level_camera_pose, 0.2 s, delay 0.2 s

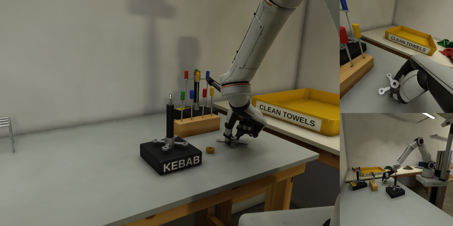R 241 394 975, -20 93 30, 83 -1 56, 14, tips 21 40 176, 22 89 178, 9 63 92, -14 59 81, -31 59 74. Camera 417, 0 30 96, 100 -1 0
R560598494480593530583499556014t500500500i500500500m500500500r500500500l500500500

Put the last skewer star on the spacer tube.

R558586492480593530583499556000t501509498i501492498m500501498r500501498l500500499
